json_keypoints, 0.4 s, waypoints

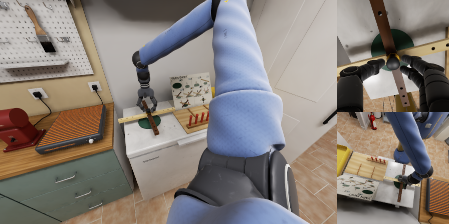R 689 -495 119, 0 0 -100, -72 -70 1, 38, tips 0 -31 176, 15 30 178, -15 29 178. Base. Head -49 35. Camera 113 -73 589, 54 -61 -58, -75 -66 0
{"arm": {"points": [689.1, -495.0, 238.7, 709.3, -475.4, 118.6, 668.1, -515.6, 118.9], "thumb": [0.0, -30.6, 176.2], "index": [15.2, 29.6, 177.9], "middle": [-15.2, 29.2, 177.9]}, "base": [0.0, 0.0, 0.000], "head": [-0.848, 0.612]}

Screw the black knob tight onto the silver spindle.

{"arm": {"points": [688.5, -495.1, 238.8, 688.0, -466.9, 118.6, 688.8, -524.9, 119.0], "thumb": [0.0, -30.8, 176.2], "index": [15.2, 29.7, 177.9], "middle": [-15.2, 29.1, 177.8]}}
